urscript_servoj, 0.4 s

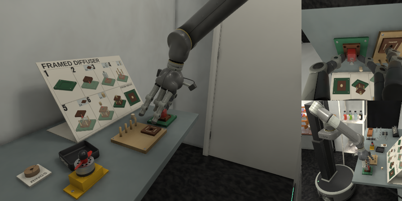R joints 72 53 55 106 -66 42 -98, 593 -260 57, 28 5 -96, -13 99 1, 36, tips 0 -30 175, 30 103 172, 0 28 178, -30 103 172. Torso joints 765. Camera 179 242 306, 66 -69 -31, -73 -69 -2
servoj([1.2601, 0.9246, 0.9569, 1.8553, -1.1586, 0.7274, -1.7146])
rq_move(196)
set_thumb([0.000, -0.030, 0.175])
set_index([0.030, 0.103, 0.172])
set_middle([0.000, 0.028, 0.178])
set_ring([-0.030, 0.103, 0.172])
set_torso([0.765])

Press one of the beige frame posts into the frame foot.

servoj([1.2574, 0.8605, 1.0131, 1.8515, -1.1035, 0.8165, -1.7072])
rq_move(191)
set_thumb([0.000, -0.032, 0.176])
set_index([0.030, 0.123, 0.159])
set_middle([0.000, 0.030, 0.178])
set_ring([-0.030, 0.124, 0.158])
